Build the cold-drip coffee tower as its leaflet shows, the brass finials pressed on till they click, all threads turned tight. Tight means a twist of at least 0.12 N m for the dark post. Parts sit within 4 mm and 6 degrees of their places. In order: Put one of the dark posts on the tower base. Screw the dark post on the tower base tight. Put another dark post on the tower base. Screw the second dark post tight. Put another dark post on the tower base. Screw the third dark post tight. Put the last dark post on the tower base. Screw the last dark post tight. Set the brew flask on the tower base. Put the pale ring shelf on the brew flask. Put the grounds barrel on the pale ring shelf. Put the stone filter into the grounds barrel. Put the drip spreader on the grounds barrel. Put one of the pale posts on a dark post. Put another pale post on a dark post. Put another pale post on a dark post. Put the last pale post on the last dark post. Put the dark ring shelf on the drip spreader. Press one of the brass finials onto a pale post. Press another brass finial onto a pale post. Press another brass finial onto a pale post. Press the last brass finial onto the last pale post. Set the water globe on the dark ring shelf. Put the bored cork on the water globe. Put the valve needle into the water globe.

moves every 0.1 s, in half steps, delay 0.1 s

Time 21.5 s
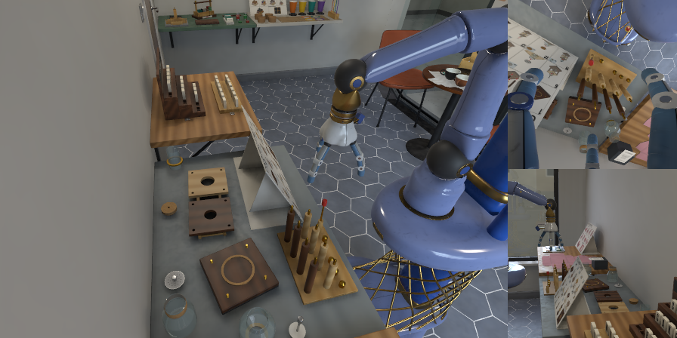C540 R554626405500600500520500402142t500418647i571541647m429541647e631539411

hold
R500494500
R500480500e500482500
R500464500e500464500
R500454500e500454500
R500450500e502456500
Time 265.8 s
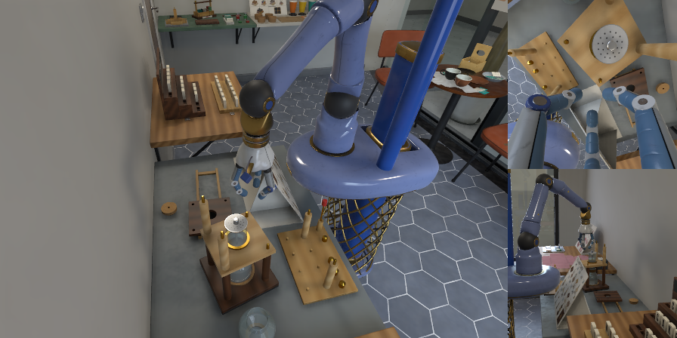C540 R508634387500600499427501568034t500475646i522513647m479512646e559530438

R601560540
R601562540
R599562540
R597562539
R589560535
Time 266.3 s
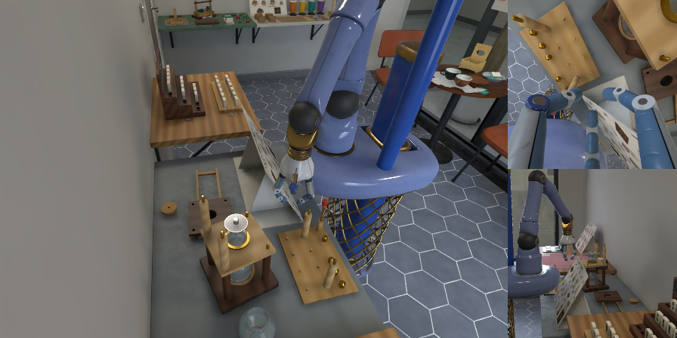C540 R535650398500600499427500568034t500475646i522512647m479512646e565527444

R560556525
R529550514
R510530505
hold
R500498502500500498500
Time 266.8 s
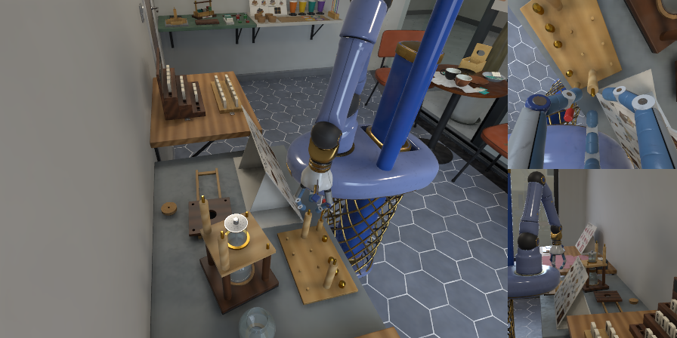C540 R546662403500600500427500568034t500475646i522512647m479512646e566529438

hold
hold
hold
R500500500
R500500498
R502502498
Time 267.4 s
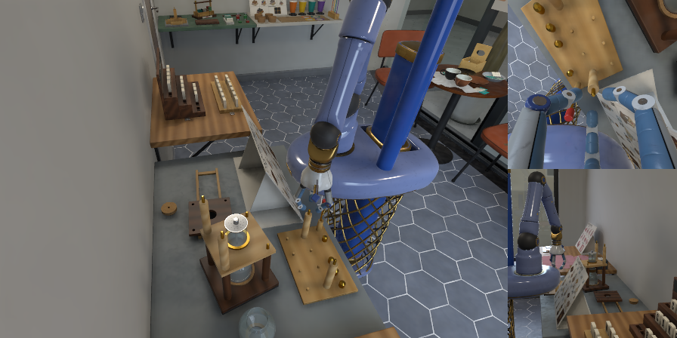C540 R546662403501600500427501568034t500475646i522512647m479512646e566529438

hold
R500500500
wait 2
R498516502
R498534504502500502500
R498546504
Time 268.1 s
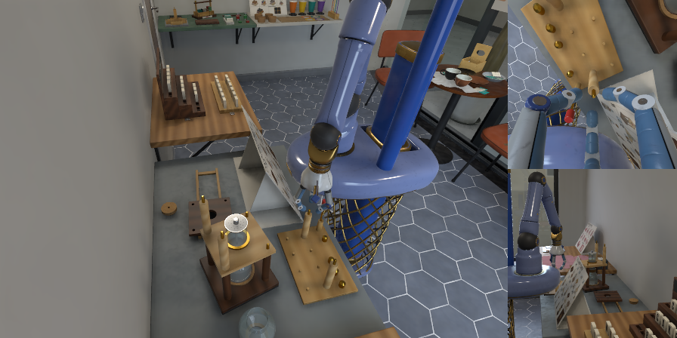C540 R546665403501600500427501568034t500475646i522512647m479512646e565531434

R498548502
R498544502
R500534500
R500518500
hold
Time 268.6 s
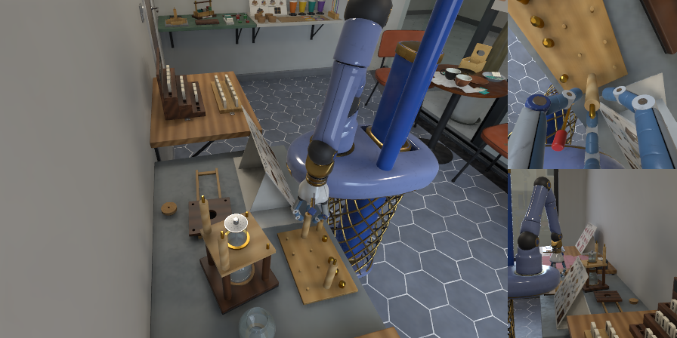C540 R546676403500600501427499568034t500475646i522512647m479512646e560536424

hold
Rt500502500i498499500m502499500
Rt500505500i496498500m504498500
Ri496498500
Rt500505500i496498500m504498500
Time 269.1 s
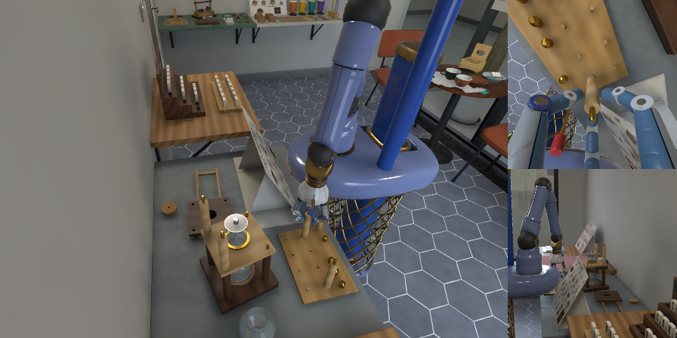C540 R545676403500600501427500568027t500479646i519511647m481511646e560536424

Rt500505500i496498500m504498500
Rt500505500i496497500m504498500
Rt500505500i496497500m504498500
Rt500499500i498499500m500499500
Rt500505497i493496496m507496496
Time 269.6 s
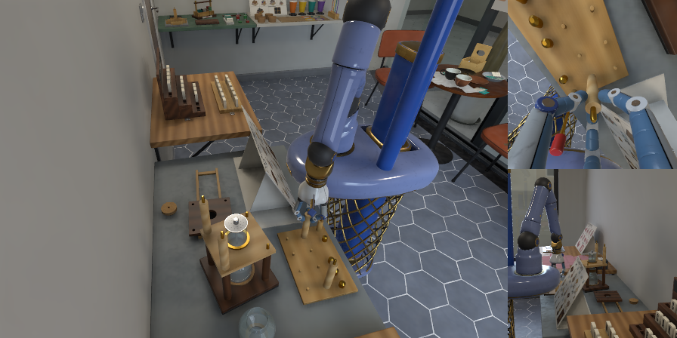C540 R545676403500600501427500568019t500483647i516509647m484509647e560536425

Rt500511494i486492491m514492491
R500498500t500516492i481489488m519489488
R500480502i482490489m518490489
R500458500m518490490
R492440497
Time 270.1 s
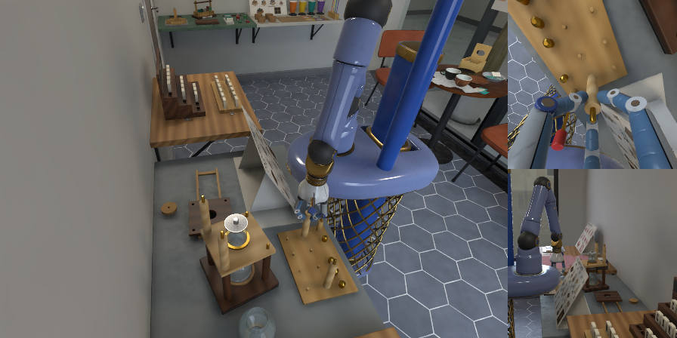C540 R545672403500600500427500568016t500485646i514508646m486508646e562534429

R479432492
R455426483
R432424475
R420424472
R418426474
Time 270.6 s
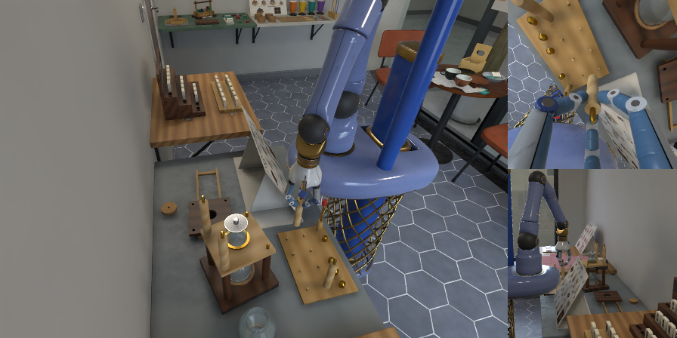C540 R532652398500600500427500568016t500485646i514508646m486508646e564528441

R418424476
R418422476
R416424476
R414430477
R414436479e482512471
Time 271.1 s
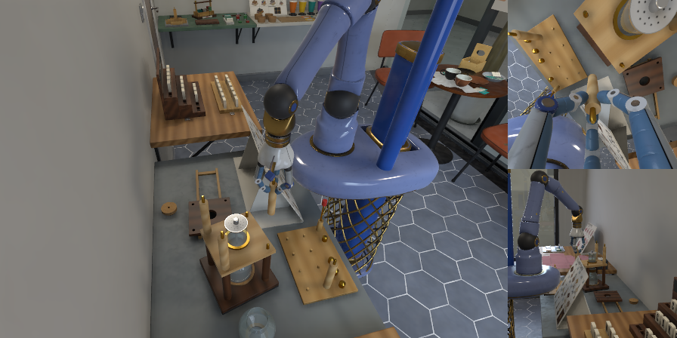C540 R511632392500600500427500568016t500485646i514508646m486508646e560528442

R420446480
R442476482
R463506491
R484512495
hold
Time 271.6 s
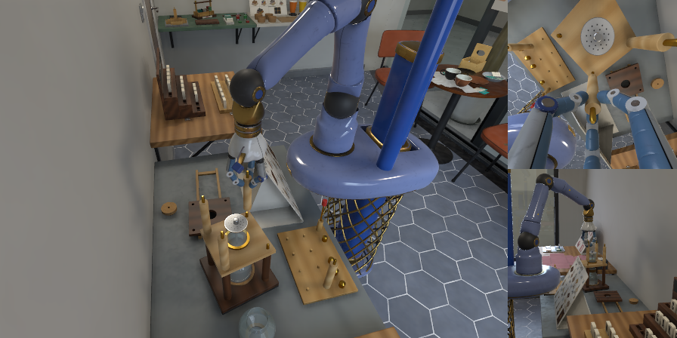C540 R497627389501600500427500568016t500485646i514508646m486508646e555532435

hold
R500500502
hold
R500504500
R500510500
R500512500
